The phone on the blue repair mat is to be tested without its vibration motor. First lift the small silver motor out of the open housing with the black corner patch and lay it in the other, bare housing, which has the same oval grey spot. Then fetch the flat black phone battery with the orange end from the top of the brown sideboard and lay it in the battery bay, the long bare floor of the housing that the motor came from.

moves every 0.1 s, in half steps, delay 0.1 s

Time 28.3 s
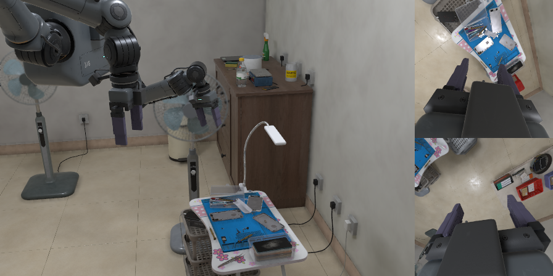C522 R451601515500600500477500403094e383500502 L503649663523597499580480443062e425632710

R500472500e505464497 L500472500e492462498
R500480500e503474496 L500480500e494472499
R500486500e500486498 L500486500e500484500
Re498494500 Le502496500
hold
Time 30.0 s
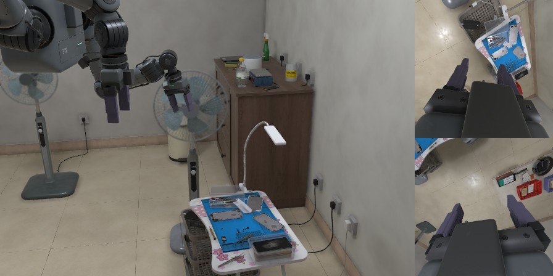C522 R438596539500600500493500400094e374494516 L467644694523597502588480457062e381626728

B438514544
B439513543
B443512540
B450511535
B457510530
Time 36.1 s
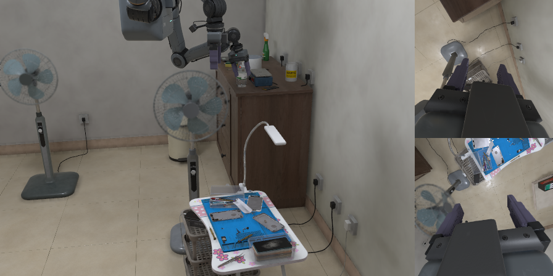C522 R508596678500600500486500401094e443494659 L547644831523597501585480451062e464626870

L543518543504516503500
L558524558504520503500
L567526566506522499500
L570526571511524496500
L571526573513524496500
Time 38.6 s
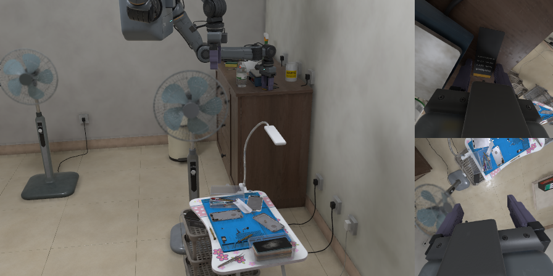C522 R509596678500600500486500401094e443494659 L585675874500600500552500414048e497617856

hold
hold
L500504500500500500487
L500502500
hold
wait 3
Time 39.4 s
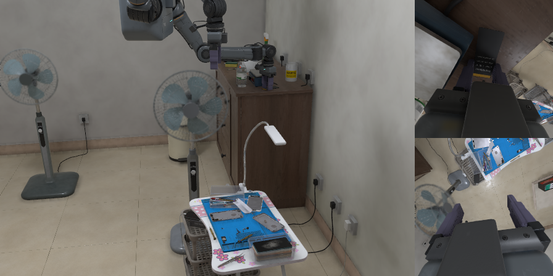C522 R509596678500600500486500401094e443494659 L585675874500600500551500414040e497617856

hold
L498502500500500500495
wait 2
L500486498503500496500
L499470494504500491500
L483456482505500487500
L461450468505500485500
L439466456505500485500
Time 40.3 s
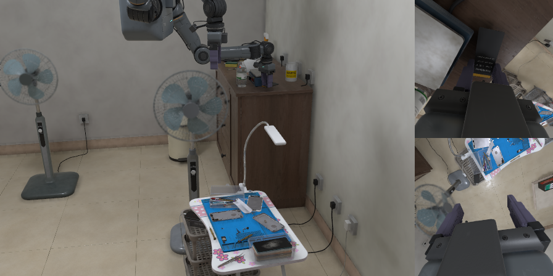C522 R509596678500600500486500401094e443494659 L583668871508600503552499414040e487622856

L426484451505500485500
L415494453503500486500
L412498460502500490500
L410500470502500492500
L407500478501500494500
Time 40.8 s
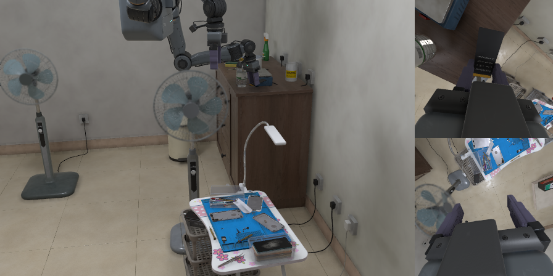C522 R509596678500600500486500401094e443494659 L563664860520598507551495414040e464629857

L403504483498502498500
L405504485
L409504484498500502500
L417504488499500504500
L439502490499500504500
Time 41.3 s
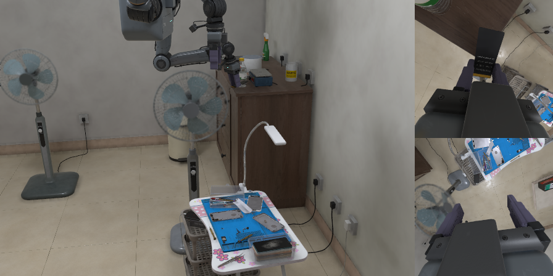C522 R509596678500600500486500401094e443494659 L537664855523597506550493414040e437628861

L461502492
L482502497498500502500
hold
hold
B499499501
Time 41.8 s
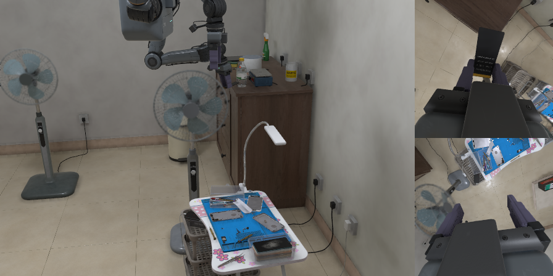C522 R509596678500600500486500401094e443494659 L527665853521598505551493414040e428626861

B496497505
L498500500 B490492512
B484486521
B477479530
B471473537
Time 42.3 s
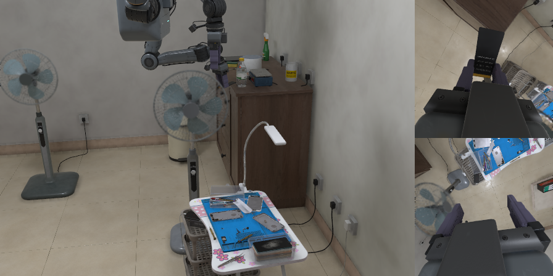C522 R508596678500600500491500400094e444494655 L518665854520598506555493417040e416626856

B466469544
B461465550
B458461555
B455457560
B453455563
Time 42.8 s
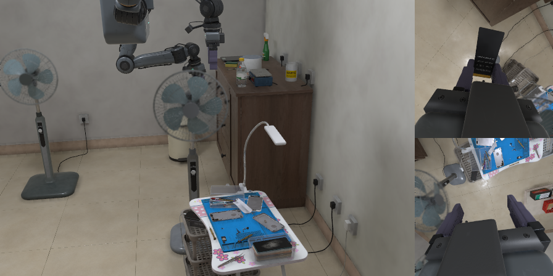C522 R505596677500600500510500400094e447494641 L481665852519598509569493428040e379626833

B451454565
B451453565
B452453564
L502500498 B453455562
B455458560
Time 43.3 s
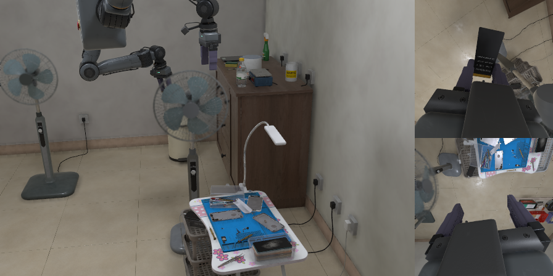C522 R502596675500600500532500405094e452494628 L440665840516598513584493446040e348626802

B458461556
B462464550
B467469544
B472474537
B477480530
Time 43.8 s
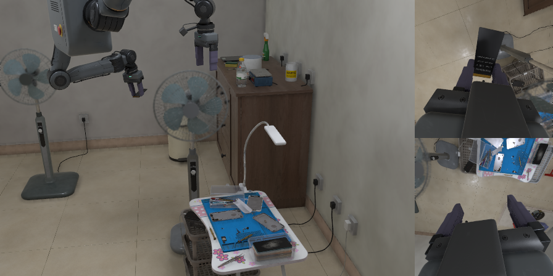C522 R499596672500600500552500415094e462494615 L402665819513598517594493466040e320626760

B483485522
B490491513
B496496504
B496495500
B492487499
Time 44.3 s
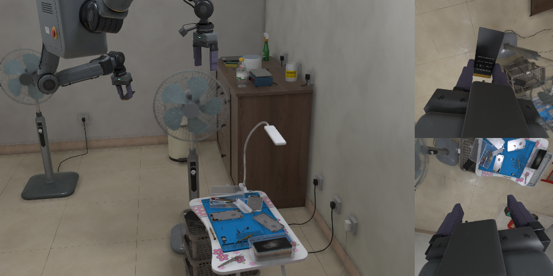C522 R499596671500600500557500418094e464494612 L394665812512598518595493471040e315626751

B485477500
B479467500
B474460499
B471454499
B468450499
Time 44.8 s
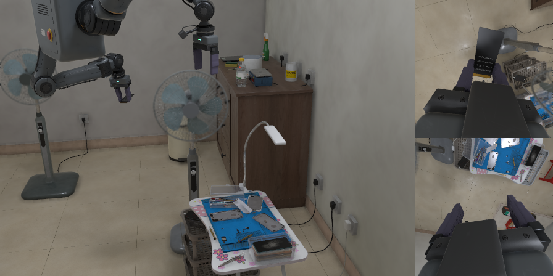C522 R499596651500600500557500418094e465494589 L395665793512598517595493471040e317626729

B466447499
B465446499
B465446499
B466447499
B469451499
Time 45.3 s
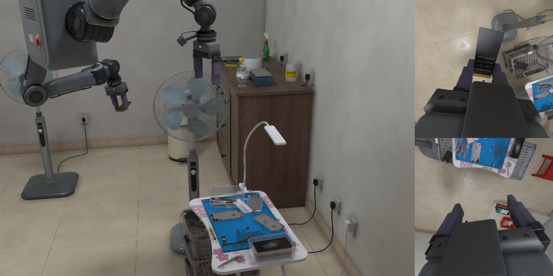C522 R500596619500600500556500417094e465494560 L396665761512598517595493470040e317626700

B472456500
B476462500
B480469499
B485478499
B491487500
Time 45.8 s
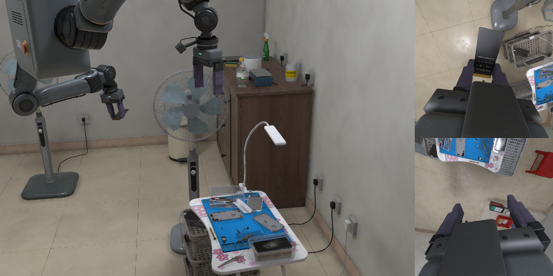C522 R501596590500600500556500417094e466494532 L397665733512598517595493470040e318626673

B498494499
B504494492
B510485480
B515474467
B520464455
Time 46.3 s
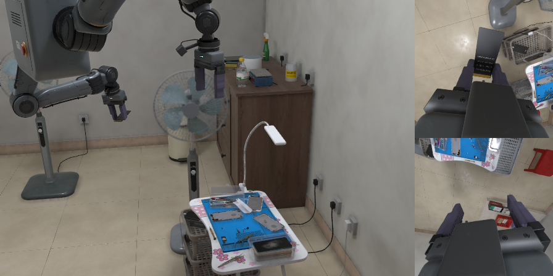C522 R504596580500600500553500415094e467494520 L406665726513598517594493466040e328626668

B525456446
B528450438
B529446433
B529445431
B529445432
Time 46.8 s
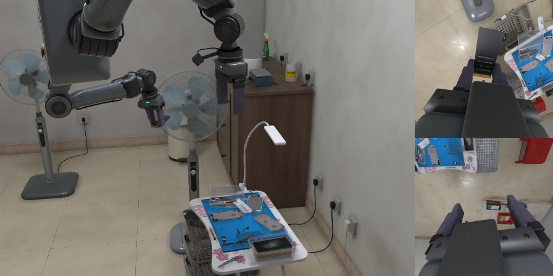C522 R518596535500600500532500405094e468494484 L456665700516598513584494446040e369626661

B529448435
B526453441
B523460448
B518468458
B513476470
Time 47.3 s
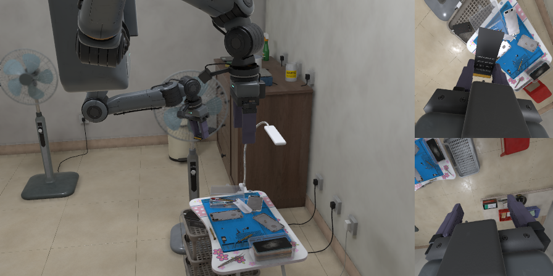C522 R521596488500600500509500400094e461494452 L499665662519598509569494428040e402626647

B508486483
hold
hold
hold
hold
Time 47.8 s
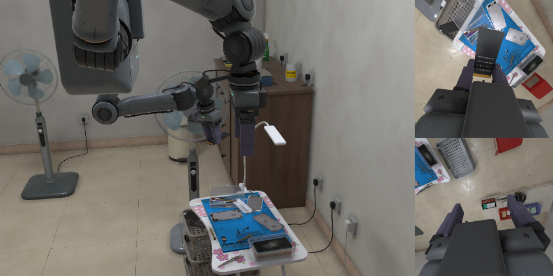C522 R520596479500600500505500400094e460494448 L505665655519598509566494425040e407626644

hold
hold
L501516496500504502500
L503538493499508504500
L508564489499514504500
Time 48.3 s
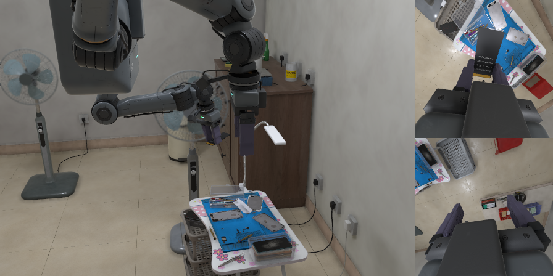C522 R520596479500600500505500400094e460494448 L506668654518598508564494424040e407626641

L511584486499518506500
L510594482498520508500
L510598482500522508500
L509600483500522508500
L509600483498522508500
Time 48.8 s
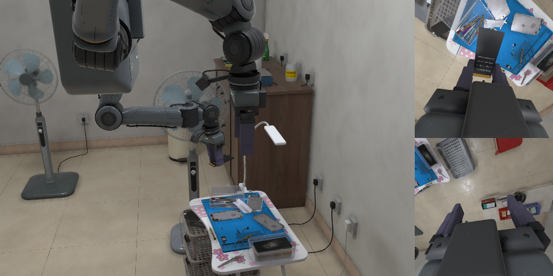C522 R520596479500600500505500400094e460494448 L508693650512599504549498413040e415628631

L509600483498522508500
L509600483498522510500
L509600487498520510500
L506598489498520508500
L502594492499520506500
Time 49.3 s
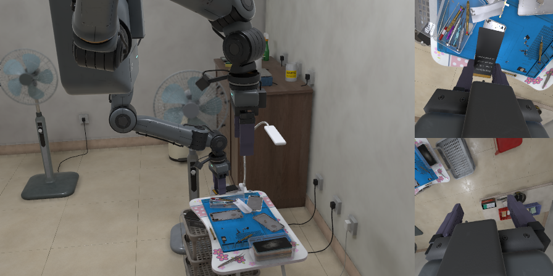C522 R520596479500600500505500400094e460494448 L511721645504600501531500405040e429630630

L499588496499516506500
L500566498499508504500
L500542500
L498520502
hold
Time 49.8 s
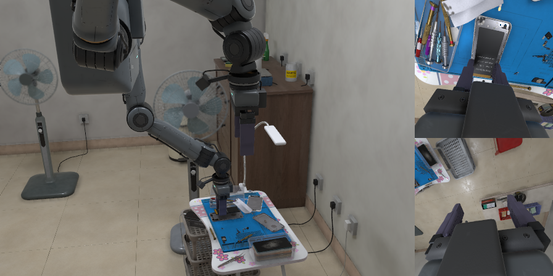C522 R520596479500600500505500400094e460494448 L511739644500600500521500402040e439630633

hold
hold
L500504502504500501500
L497508504508500502500
L497508504510500502500
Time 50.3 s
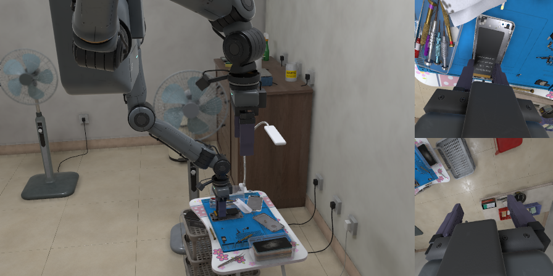C522 R520596479500600500505500400094e460494448 L511741645500600503521503402040e440630633

L497508504510500502500
L500508502506500501500
L500508502
hold
L500502500
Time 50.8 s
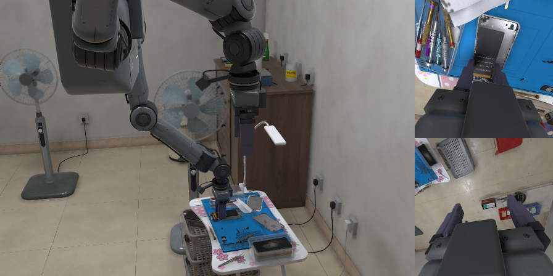C522 R520596479500600500505500400094e460494448 L510743646499600507521508403040e442630634

hold
hold
L500500500500500500510
L500500500500500500507
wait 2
L498498500
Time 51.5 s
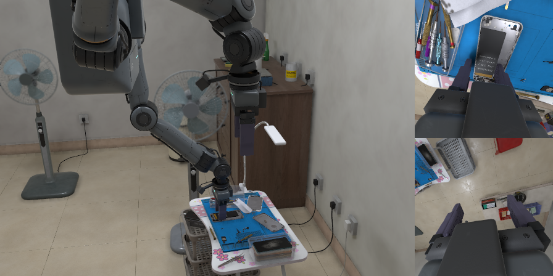C522 R520596479500600500505500400094e460494448 L511743646499600507521508403047e443630634

L498484500
L498466500
L492444498498500500500
L484426497494500499500
L473420495492500498500
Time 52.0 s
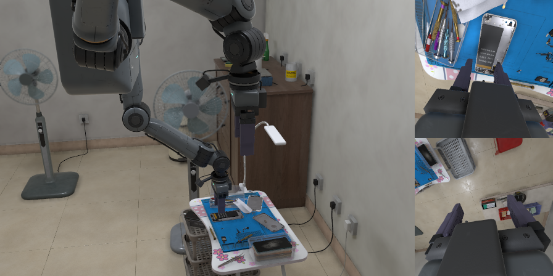C522 R520596479500600500505500400094e460494448 L509731645499600505521505402047e431630633

L465428493492500498500
L469448494494500501500
L478468496496500501500
L490484498
hold
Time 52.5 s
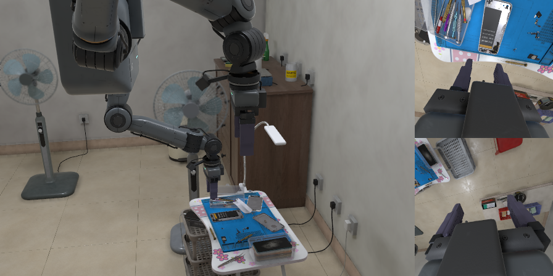C522 R520596479500600500505500400094e460494448 L502718644500600501521501402047e419629630

L500500500
hold
hold
hold
hold
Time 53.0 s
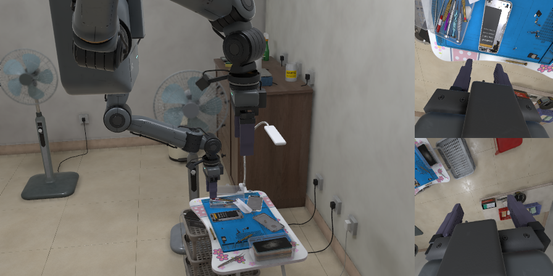C522 R520596479500600500505500400094e460494448 L502718644499600500521501402047e419629630

hold
hold
hold
hold
hold
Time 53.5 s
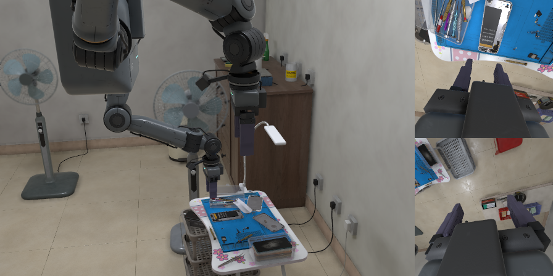C522 R520596479500600500505500400094e460494448 L502718644499600500521501402047e419629630

done
